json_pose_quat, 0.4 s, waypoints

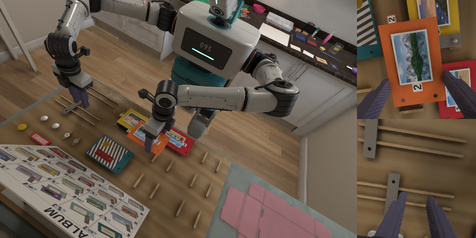R 503 -330 75, -1 0 -100, -1 100 0, 36. L 477 17 87, 0 1 -100, -100 0 0, 95. Camera 793 135 684, -61 -12 -78, -47 86 23
{"right": {"position": [0.503, -0.330, 0.075], "rotation": [0.004, 0.004, -1.000, 0.000], "gripper": 0.036}, "left": {"position": [0.477, 0.017, 0.087], "rotation": [0.002, -0.707, 0.707, 0.002], "gripper": 0.095}}

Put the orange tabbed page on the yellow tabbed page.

{"right": {"position": [0.517, -0.381, 0.059], "rotation": [-0.001, 0.000, -1.000, 0.002]}, "left": {"position": [0.435, -0.065, 0.087], "rotation": [0.000, -0.707, 0.708, 0.000], "gripper": 0.085}}
